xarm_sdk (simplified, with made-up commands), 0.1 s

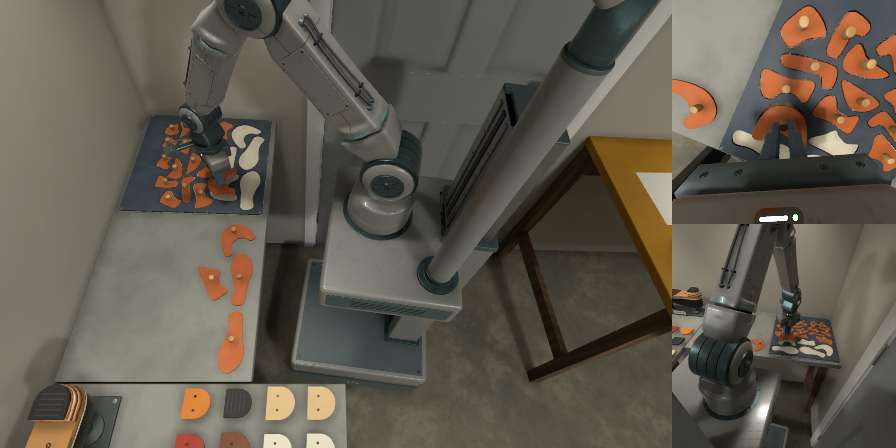R 480 -93 858, 1 0 -100, 66 -75 1, 11. Base. Camera 159 539 1687, -1 -55 -84, -99 -11 8
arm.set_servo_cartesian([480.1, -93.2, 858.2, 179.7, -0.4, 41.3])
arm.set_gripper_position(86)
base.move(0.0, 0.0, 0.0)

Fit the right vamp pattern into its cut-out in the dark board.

arm.set_servo_cartesian([479.2, -93.1, 856.9, 179.7, -0.4, 41.4])
arm.set_gripper_position(2)
